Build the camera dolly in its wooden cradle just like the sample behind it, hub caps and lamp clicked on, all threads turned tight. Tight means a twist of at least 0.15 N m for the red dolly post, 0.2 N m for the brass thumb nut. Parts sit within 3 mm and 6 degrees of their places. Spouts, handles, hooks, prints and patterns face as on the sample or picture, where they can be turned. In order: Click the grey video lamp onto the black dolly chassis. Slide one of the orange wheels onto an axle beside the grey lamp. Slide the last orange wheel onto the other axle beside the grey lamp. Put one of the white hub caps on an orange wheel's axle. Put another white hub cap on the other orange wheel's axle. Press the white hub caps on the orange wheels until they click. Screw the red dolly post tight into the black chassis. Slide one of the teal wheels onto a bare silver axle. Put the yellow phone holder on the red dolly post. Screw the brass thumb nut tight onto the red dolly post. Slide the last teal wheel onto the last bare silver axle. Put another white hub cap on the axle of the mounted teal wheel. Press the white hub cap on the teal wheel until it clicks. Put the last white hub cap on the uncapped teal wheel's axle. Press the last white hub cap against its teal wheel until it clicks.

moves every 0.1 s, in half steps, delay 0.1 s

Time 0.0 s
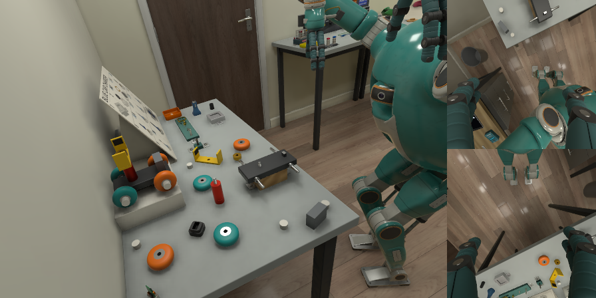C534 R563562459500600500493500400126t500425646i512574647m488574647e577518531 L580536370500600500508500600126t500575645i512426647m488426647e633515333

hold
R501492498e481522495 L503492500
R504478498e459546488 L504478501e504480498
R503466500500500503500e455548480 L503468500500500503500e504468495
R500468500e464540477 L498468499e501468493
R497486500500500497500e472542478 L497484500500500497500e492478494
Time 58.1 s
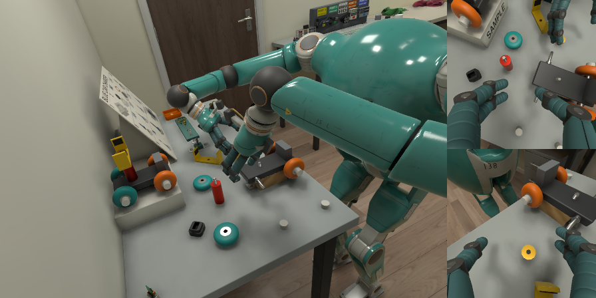C534 R493607422570570482475500403108t500437645i512562647m488562647e490578496 L496592368473591530573499569042t500530646i512471647m488471647e567556303

R480492500503468520500e486444466 L448498521477486477500
R481492498501468518500e489448466 L450506519478486476500
R481492498499468517500e492448471 L454512517479486478500
R480494500498468519500e494448475 L462518513482488481500
R480492500498468519500e499448479 L471516508487492485500
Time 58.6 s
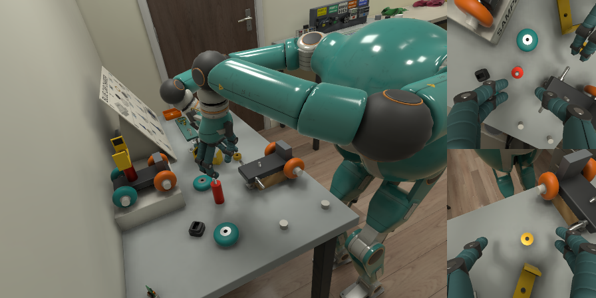C534 R488605422559581503506500400108t500437645i512562647m488562647e486564487 L482592372492599508563499578042t500530646i512471647m488471647e546549325

R480492500497468518500e500450480 L482512504492494491500
R480494500494468518500e501460488 L492508501495496496500
R481496498494468518500e500478490
R481494498494468518500e501484493
R480494500492468517500e502474497
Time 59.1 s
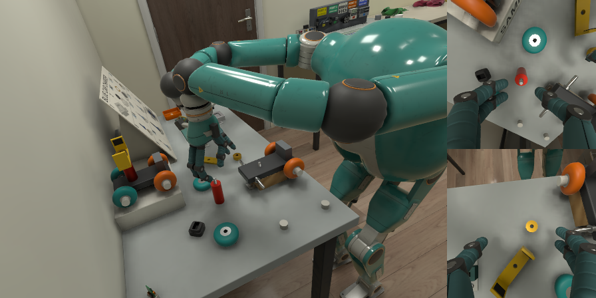C534 R482603422541590515537499407108t500437645i512562647m488562647e486553482 L478595373501600500559499581042t500530646i512471647m488471647e541549336

R480496500491468515500e503472500
R482496501491466515500
R482498501491466515500
R480498500489468514500
R480498500487468513500
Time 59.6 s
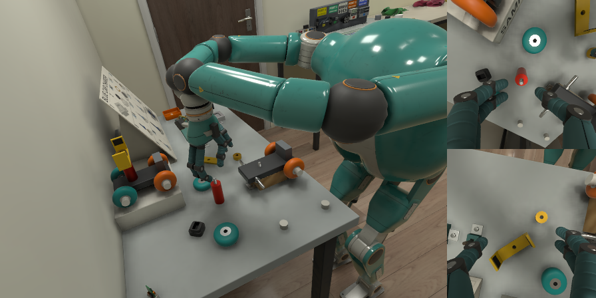C534 R476602422521596517564500423108t500437645i512562647m488562647e487548483 L478595373500600500559500581042t500530646i512471647m488471647e541549335

R479500501486468512500
R480502503484468511500
R480504503484468511500
R482506501485470509500
R486508502489474507500
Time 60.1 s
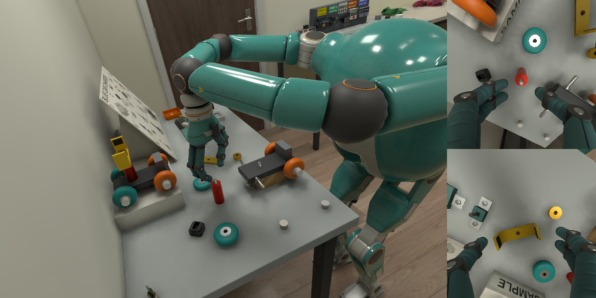C534 R470603422505600508585499447108t500437645i512562647m488562647e488548489 L478595373500600500559500581042t500530646i512471647m488471647e541549335

R489506501491480505500
R492504501492488504500
R496502502496494502500e503496510
hold
hold
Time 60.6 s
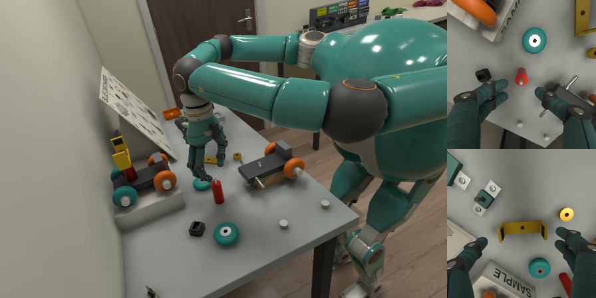C534 R467604422500600500592500461108t500437645i512562647m488562647e488549494 L478595373500600500559500581042t500530646i512471647m488471647e541549335

hold
L499504502
L499510502
L500518503
L500524503500502500500
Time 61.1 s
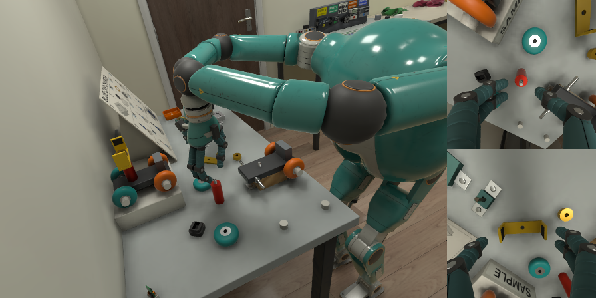C534 R467604422500600500592500461108t500437645i512562647m488562647e488549494 L478597374500600500559500581042t500530646i512471647m488471647e541549335

L499528502
L500530500
L500530500
L500530500
L500526500
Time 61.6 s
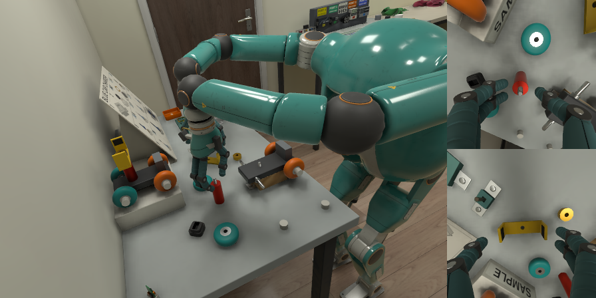C534 R467604422500600500592500461108t500437645i512562647m488562647e488549494 L478605374500600500559500580042t500530646i512471647m488471647e541553335

L500522500
L500516500
L500510500
L500504500
hold
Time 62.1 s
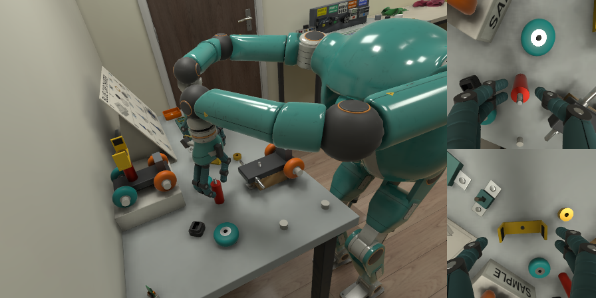C534 R467604422500600500592500461108t500437645i512562647m488562647e488549494 L478609374500600500559500581042t500530646i512471647m488471647e541556334

hold
Lt500491500i500509500m500508500
Lt500488500i500512500m500512500
Lt500497500i500502500m500502500
Lt500491497i500508497m500508498
Lt500497500i500504500m500504500
Lt500490497i500509498m500508498
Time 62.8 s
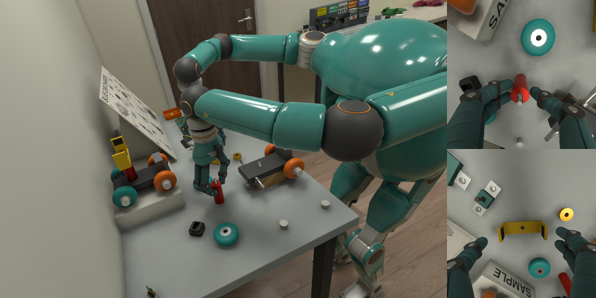C534 R467604422500600500592500461108t500437645i512562647m488562647e488549494 L478609374500600500559500581026t500521645i512479647m488478646e541556334

Lt500481492i500516495m500515495
Lt500471484i500523489m500522490
L500498500t500475487i500520491m500519492
L500492500t500477489i500519492m500518493
L502482501500496500500t500479491i500518493m500517494
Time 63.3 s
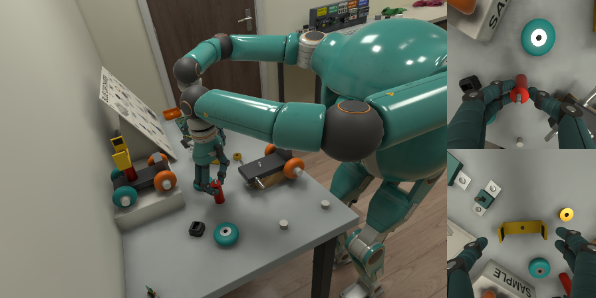C534 R467604422500600500592500461108t500437645i512562647m488562647e488549494 L478609374500600500559500581018t500517644i512482646m488482646e541556334

L506472502499490502500
L511462506499482502500
L517456508500474500500t500480491i500517493m500516494e506470495
L523454510500468500500i500517494
L527456514500466500500t500481492i500516494m500515495
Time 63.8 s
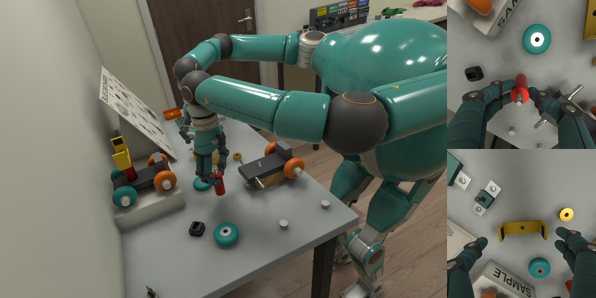C534 R467604422500600500592500461108t500437645i512562647m488562647e488549494 L480601375500600500548500588018t500517644i512483646m488482646e541552333

L531460516501464498500t500482492m500514495
L533460516500462500500i500515494
R500500500 L537464518500462500500t500483493
L539468518500462500500
L541470519500462500500m500513495
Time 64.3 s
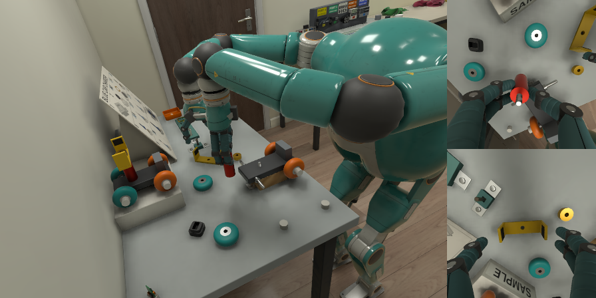C534 R467604422500600500592500461108t500437645i512562647m488562647e488549494 L489590379500600500515500599018t500517644i512482646m488482646e544546331

L543476520500462500500e514470488
L544482521500462500500e515462491
L546490523501464498500e513468493
L543498520501466498500e512480491
L535506517500468500500
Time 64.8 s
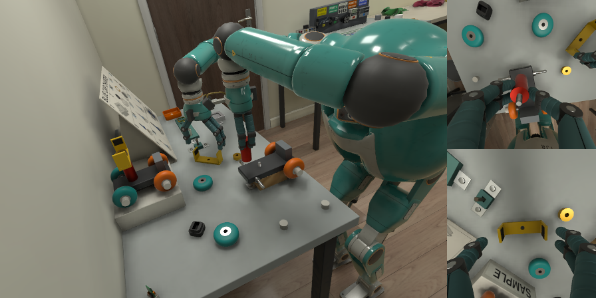C534 R467604422500600500592500461108t500437645i512562647m488562647e488549494 L501584385500600500480500598018t500517644i512482646m488482646e547538328

L528512516500476500500e512470497
Re500502500 L519510512500486500500e524430508
L509506502500490500500e525430510
Le516460505
hold
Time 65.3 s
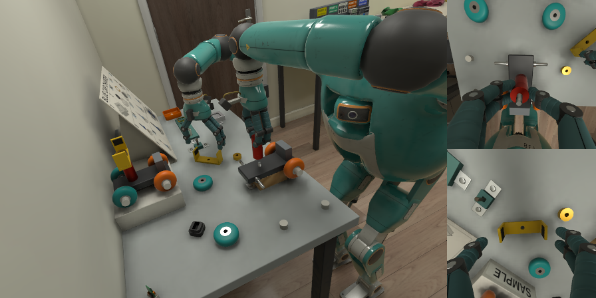C534 R467604422500600500592500461108t500437645i512562647m488562647e488549494 L508587388500600499460500592018t500517644i512482646m488482646e552526329

hold
hold
L500500500
L500504500
L500508500
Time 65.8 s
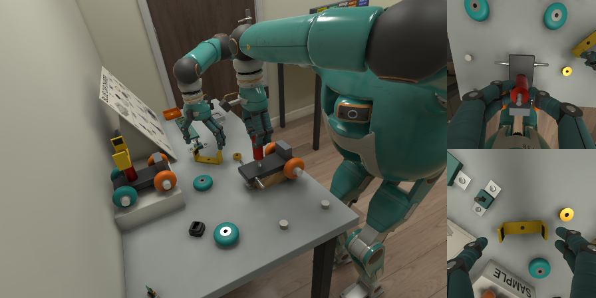C534 R467604422500600500592500461108t500437645i512562647m488562647e488549494 L508587388500600500460500592018t500517644i512482646m488482646e552525329

L502512501
L502514501
L500516500
L500514500
L501514498e502500497
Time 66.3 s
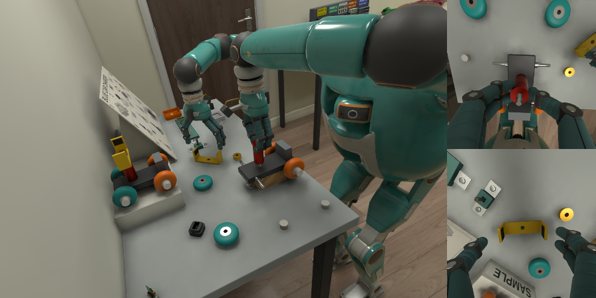C534 R467604422500600500592500461108t500437645i512562647m488562647e488549494 L508591388500600500460500592018t500517644i512482646m488482646e552526328

L501512498e503496500
L500508500e502496501
L500504500e500496503
L500504500
hold
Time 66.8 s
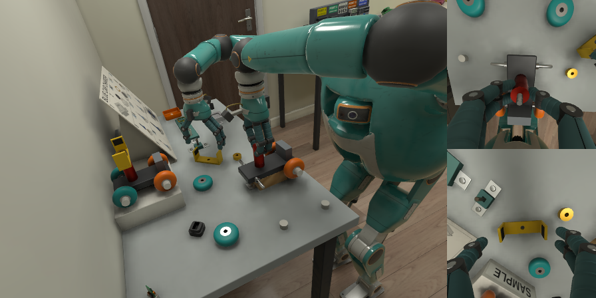C534 R467604422500600500592500461108t500437645i512562647m488562647e488549494 L508593388500600500460500592018t500518645i512483646m488482646e552526329

hold
L500502500500522500500
L503502500501548498500
L503500500501574498500
L503500500500594500500e496514495
L503502500500602500500
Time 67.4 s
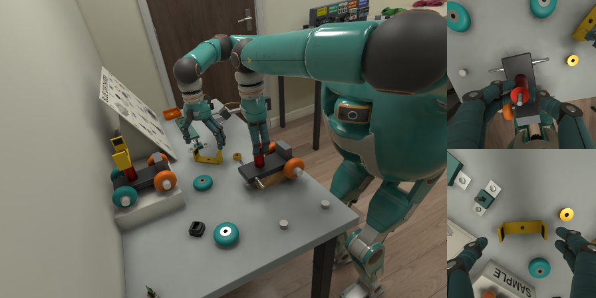C534 R467604422500600500592500461108t500437645i512562647m488562647e488549494 L508593388500600500492500600018t500518645i512483646m488482646e551528328

L503502500500604500500
L503502500501606498500
L503502500498606499500e495518496
L501502498498604499500
L501502498501604498500
